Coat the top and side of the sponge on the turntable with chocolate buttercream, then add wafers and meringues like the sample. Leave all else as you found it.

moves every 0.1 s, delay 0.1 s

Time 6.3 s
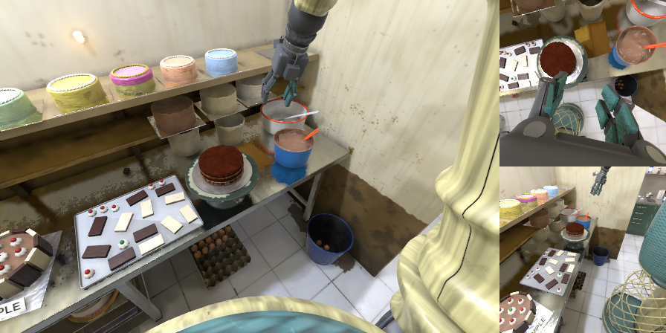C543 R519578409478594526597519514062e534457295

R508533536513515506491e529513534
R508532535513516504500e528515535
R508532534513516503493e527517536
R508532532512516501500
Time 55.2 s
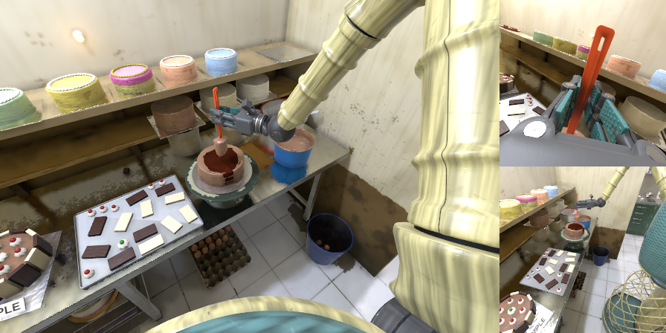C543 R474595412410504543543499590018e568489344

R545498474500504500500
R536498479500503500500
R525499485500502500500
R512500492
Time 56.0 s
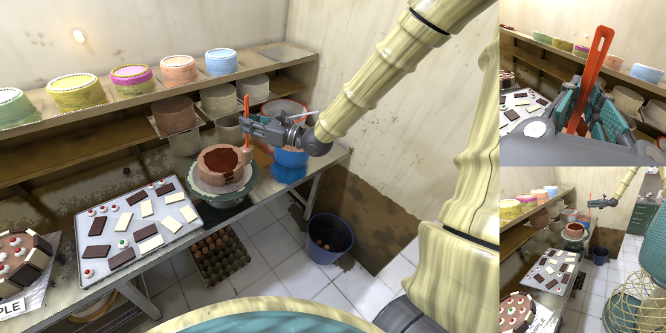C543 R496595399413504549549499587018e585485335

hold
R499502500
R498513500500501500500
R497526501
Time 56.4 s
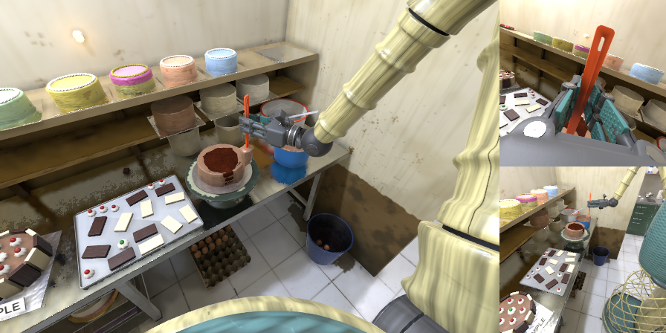C543 R496595400413504549549499587018e584485335

R497540502
R496548503
R495545504
R494535505
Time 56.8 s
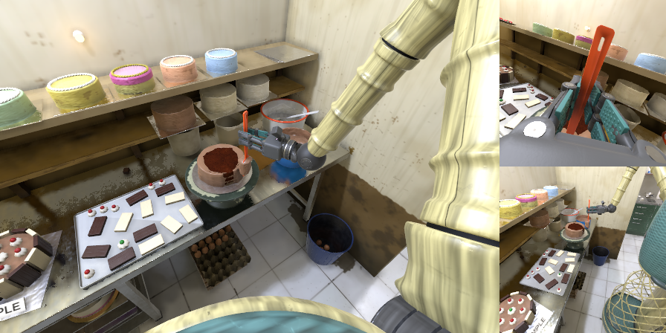C543 R495611401413504550550500587018e581497348

R492523509500500500500
R491512513
R492504511500502500500
R493501505500504500500
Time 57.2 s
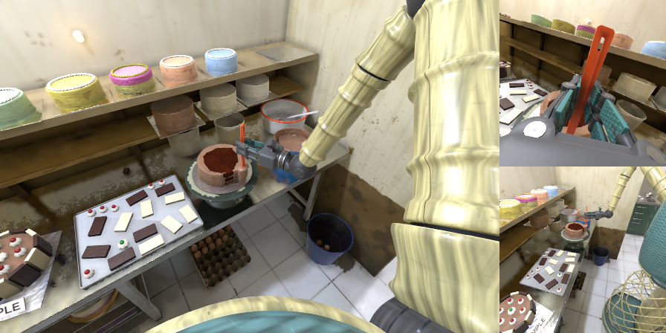C543 R492622405413503550550500587018e577508357

R491499495500508500500
R489499487500512500500
R487499484500514500500
R486499485500515500500
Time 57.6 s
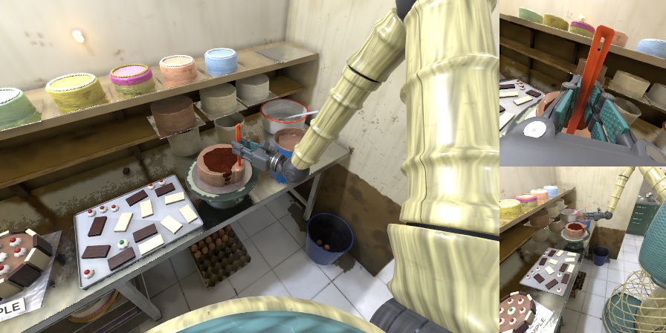C543 R488623404419503559559500581018e574509358

R487499488500516500500
R488500490500516500500
R487500491500516500500
R486499492501517500500
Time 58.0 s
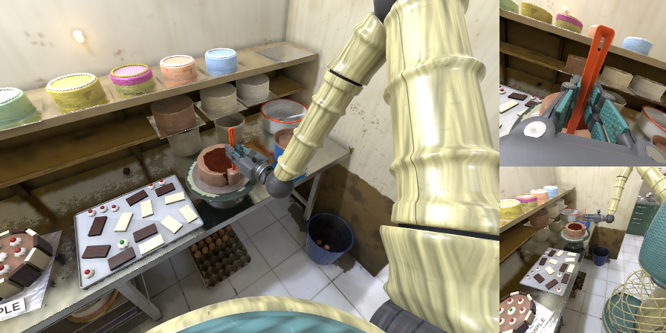C543 R482623398438503578578500562018e562511361

R486499492501518500500
R485499493500517500500
R485500495500517501500
R485499497501518501500
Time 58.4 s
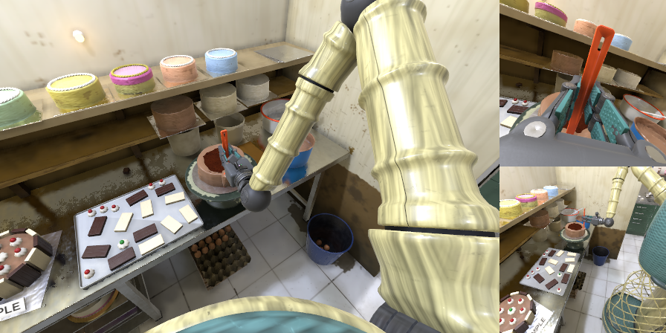C543 R477623395457504590590500543018e553514364

R486499497501518500500
R487500498500517500500
R490499498500514501500
R493496499500511501500e489510504
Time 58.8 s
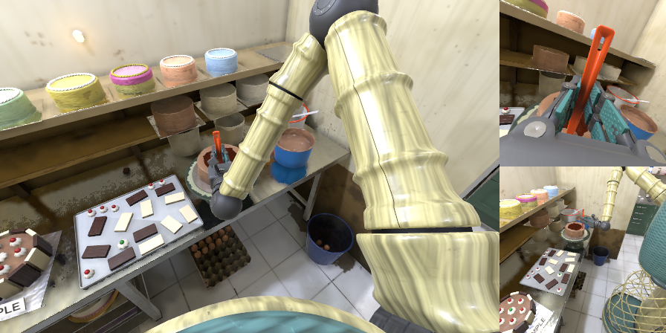C543 R471623394483504598598500517018e541521367

R496486500501506500500e499498499
R499476500501502500500
R500465500
R500458500
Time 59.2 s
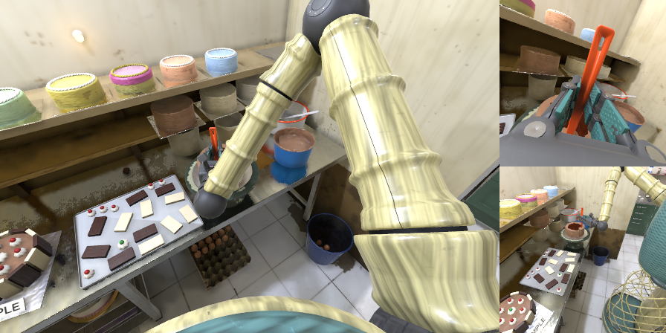C543 R470617394493503600600500507018e540520366

R501457501e523469484
R504461505499501500500
R514473515497503500500
R524484525495505500500
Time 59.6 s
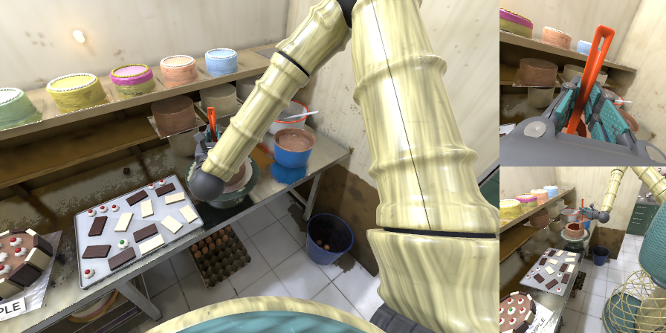C543 R470600395494504600600500506018e550507359

R531494533494506501500
R536499537493507501500e544501496
R537502538492507501500e543504496
R538503538492507501500e539504495
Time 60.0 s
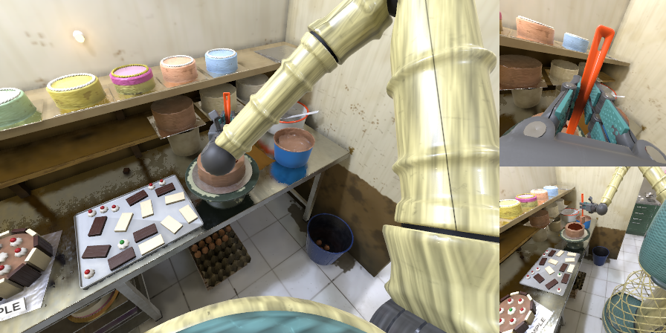C543 R483596409503513599600501497018e566504356

R538504537493507501500e535505496
R537505537493507501500e532506496
R537506537493507501500e528507496
R537507537494507501500e525508497
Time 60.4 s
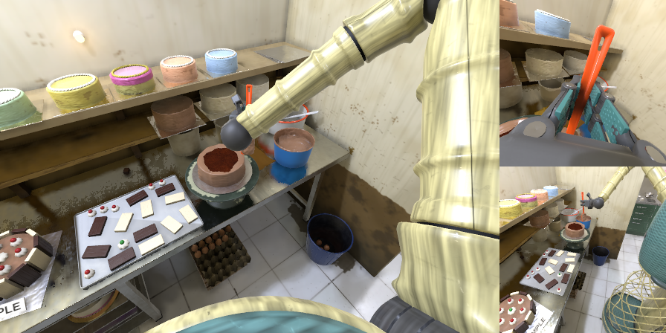C543 R499598426513524596599502486018e582507355

R537508537494507501500e522510499
R536509537494507501500e519511500
R535509536495507501500e516511501
R536510536495507502500
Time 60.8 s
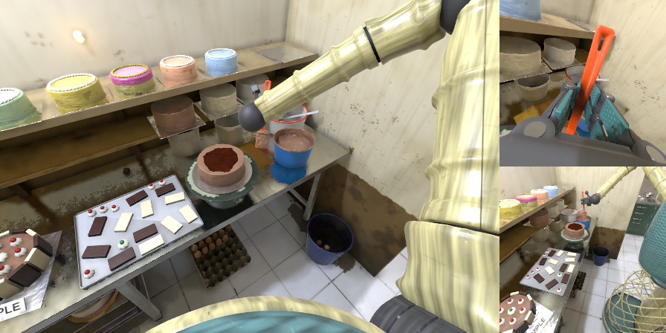C543 R516602443523533591597501475018e592511354

R536511537495507502500
R536512536495506501500
R535513536496506501500e507515506
R535513537496507502500e505517507
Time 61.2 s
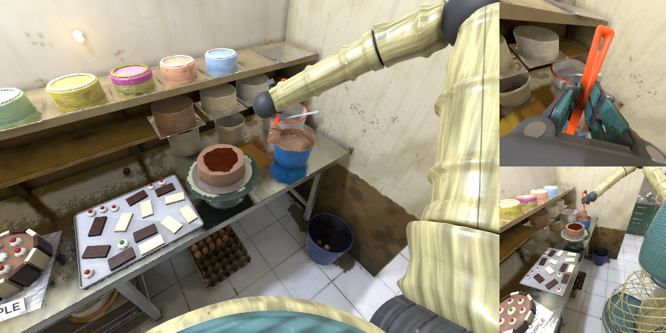C543 R532607460531541586594501465018e596516355

R534515536496507502500e501516508
R534515536496507501500e499518510
R533515536497507501500
R532516536497506501500
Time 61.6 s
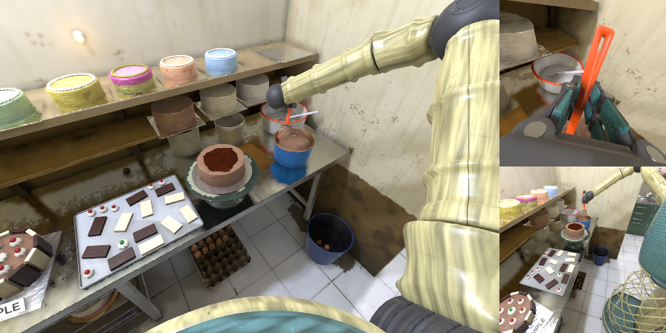C543 R547614477539547579589501455018e597523359

R531519535497506501500
R528522532497506501500
R519531522498504501500
R510541510499503500500
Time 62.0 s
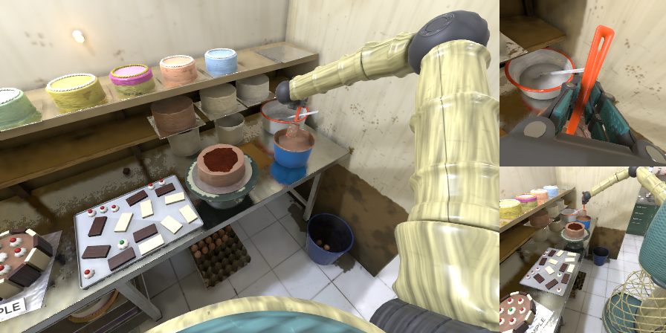C543 R562623493546552572584500446018e593533365

R501548499e491529513
R494551493
R492553491
R493550491
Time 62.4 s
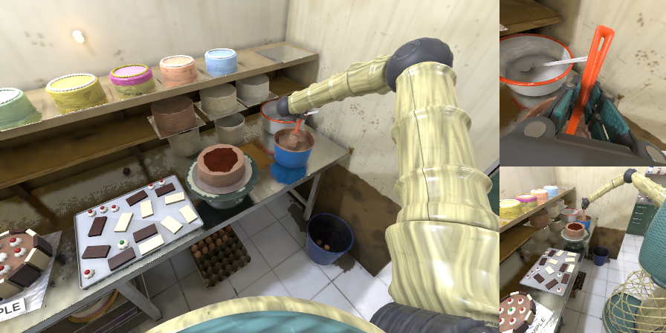C543 R564643494548553570583500444018e589545370

R495540492
R496527494
R497513496
R498503498
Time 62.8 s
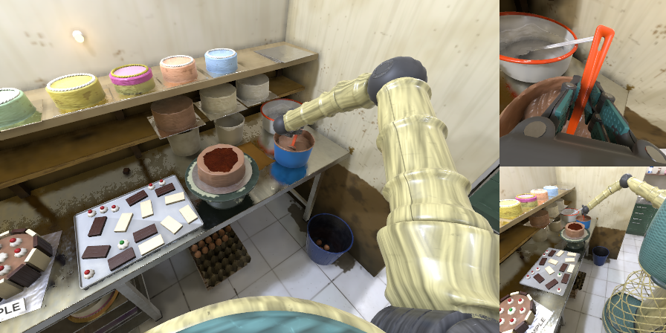C543 R562661492548553570583499444018e585554374

R499499499
hold
hold
hold
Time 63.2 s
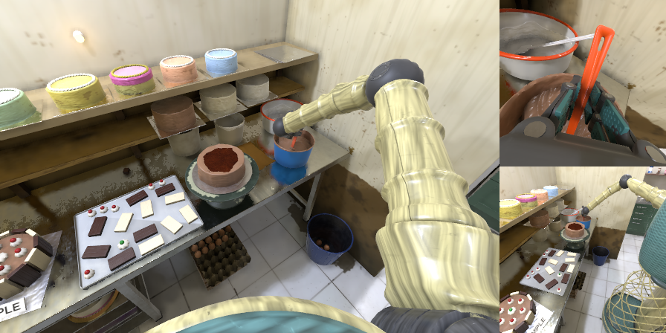C543 R562662492548553570583499444018e584555374

hold
R499498499
hold
hold
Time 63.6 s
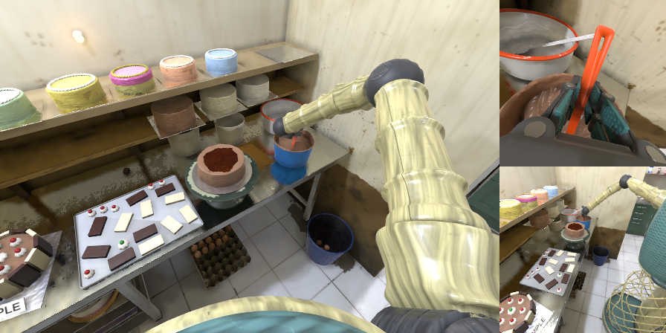C543 R562662492548553570583499444018e584554374

hold
R504502506
R509505515
R516504525
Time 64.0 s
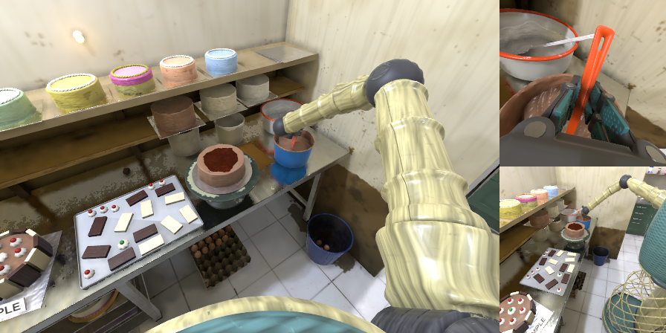C543 R563662493548553570583499444018e584555374

R521499531e500517502
R518491525499500501500e502510501
R512481515499500502500
R504466506497499503500
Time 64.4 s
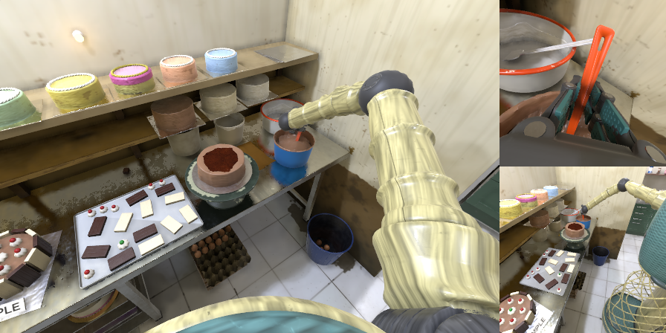C543 R570663504548554569583499444018e583561375

R500456500495500503500
R498451498494500504500
R498452498494500504500
R496453497494501504500
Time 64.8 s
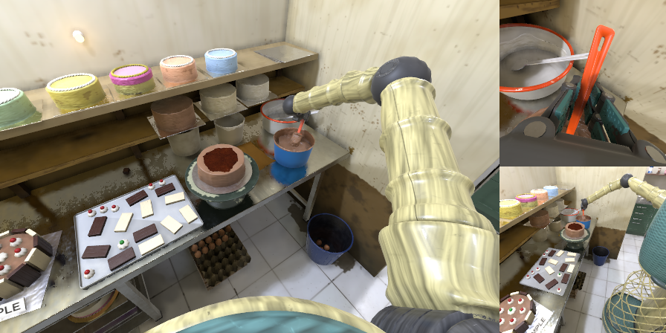C543 R571646506544560566583500445018e588551372

R492458493493501505500
R483468487492501506500
R475478481492502507500e506488494
R470487477491502507500
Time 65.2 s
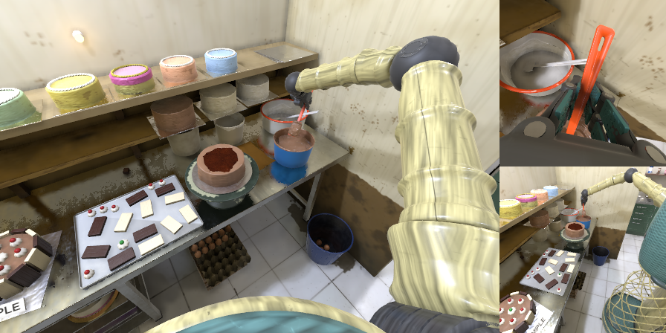C543 R566628502539571558583500444018e592540368

R469491476491502507500
R467494474491502507500
R466494473491502507500
R465495472491502506500
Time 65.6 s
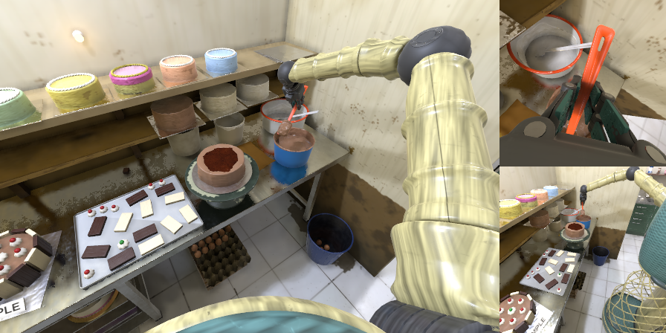C543 R553624491532582548581502442018e593536366

R464497472491502506500
R464499472491502507500
R464500471492502507500
R463501470492501506500
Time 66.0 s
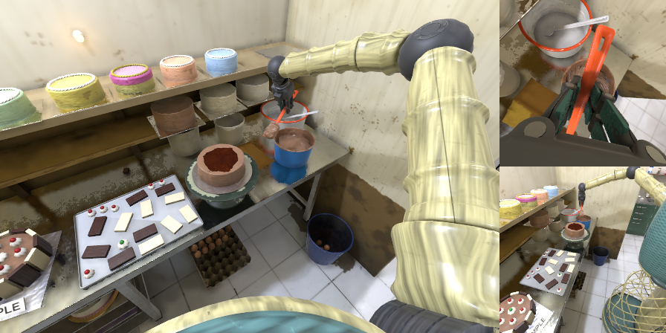C543 R540623480526589538580502440018e592535366

R462501469491501506500
R460502469491502506500
R460504469492502506500
R460505468492502506500
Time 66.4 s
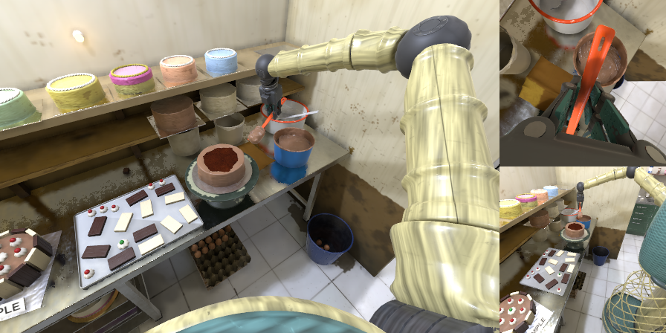C543 R524624467519595526578502438018e589533367

R461506467491502506500
R459507466491502506500
R460507467492502505500
R464507470493501504500
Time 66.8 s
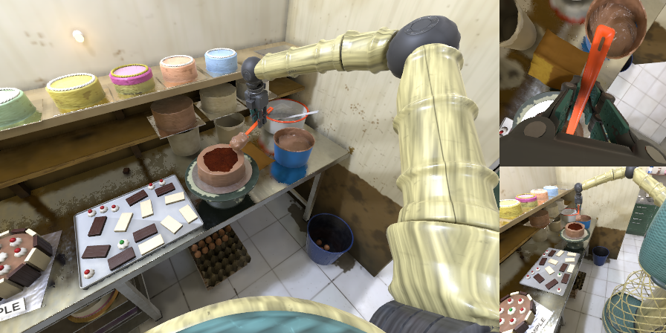C543 R507626453511598514577501436018e585534368

R470506475494501504500
R481504484496501503500
R490502491498501502500
hold
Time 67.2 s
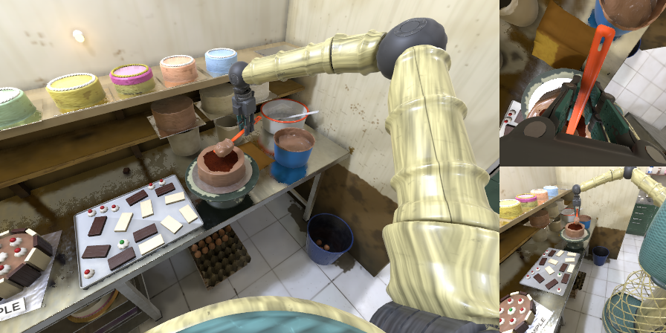C543 R495629443506600507576500435018e581535369

hold
hold
hold
R498512500498500501500
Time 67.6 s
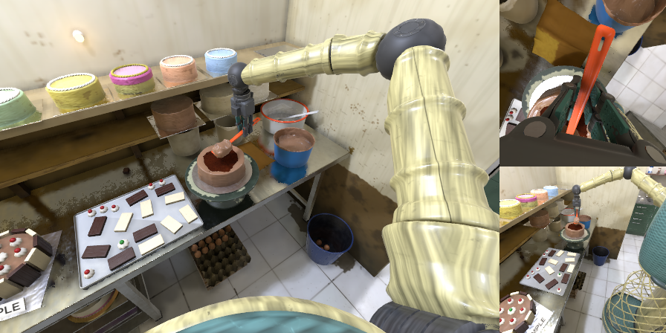C543 R494629442506600506575500434018e581535369

R496524501497500503500
R495530502497500503500
R496525503498500503500
R495518504
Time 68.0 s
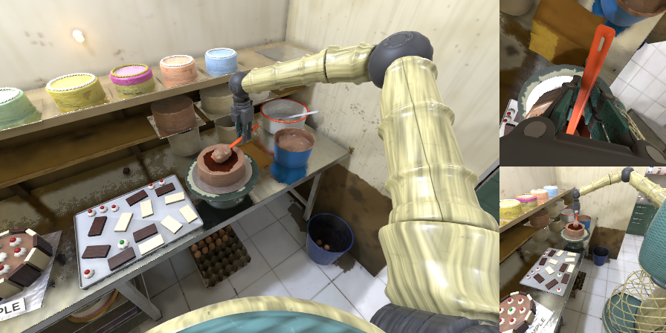C543 R492639443503600502575499434018e580541371

R495511503
R500505495
R507502486
R507499476
